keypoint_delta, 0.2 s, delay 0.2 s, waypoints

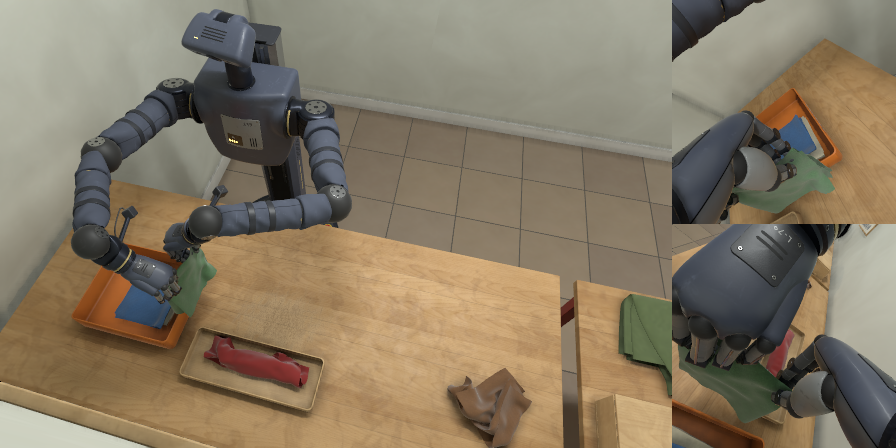R -418 961 427, 0 100 0, 96 0 -28, 0, tips 14 37 125, 21 51 126, 4 52 126, -13 47 122, -28 49 110. L -384 961 534, 0 100 1, 96 0 -28, 0, tips 15 -39 125, 22 -55 125, 3 -51 127, -12 -47 122, -27 -49 110. Base. Camera 1219, -1 85 53, 100 1 0

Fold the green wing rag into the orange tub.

R501499501496500502505500500t502519493i499488496m501495498r500500500l500501500 L502499502499501500499501499t501484494i499507497m502507496r500501500l500500500 B535498441
